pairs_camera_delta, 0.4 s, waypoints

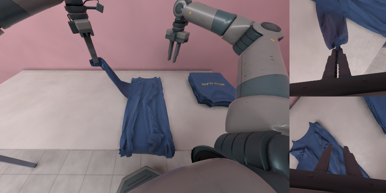R 183 -251 655, -1 70 72, 64 55 -53, 32. L -250 -185 490, -1 69 72, 53 61 -58, 5. Base. Head -24 46. Camera 1344, 0 -69 -72

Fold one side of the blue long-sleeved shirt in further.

R: position x=+5 y=-1 z=+16 rotation rx=-0.3 ry=+3.9 rz=+3.7 | L: position x=+85 y=+6 z=-22 rotation rx=-0.1 ry=-5.9 rz=-6.8 grip=-5 | base forward=+0 left=+0 turn_left=+0.0
